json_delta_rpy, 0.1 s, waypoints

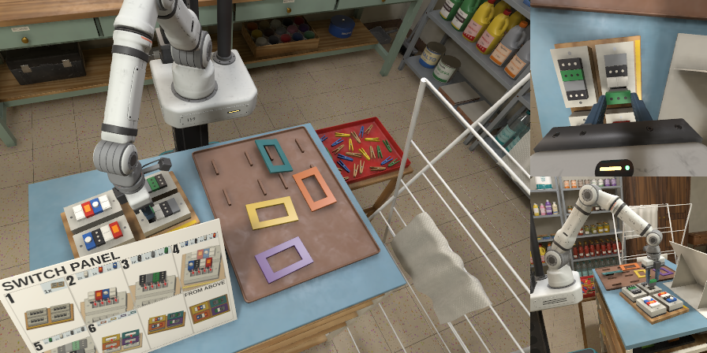R 534 -243 956, -1 10 -99, 98 19 0, 44. Base. Camera 1052 -190 1779, -51 28 -81, 35 93 10

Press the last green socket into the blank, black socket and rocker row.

{"arm": {"position": {"x": 0.5, "y": -0.5, "z": -15.0}, "rotation": {"roll": -0.2, "pitch": 0.0, "yaw": -1.2}, "grip": 0.32}, "base": {"forward": -0.2, "left": 0.0, "turn_left": 0.0}}
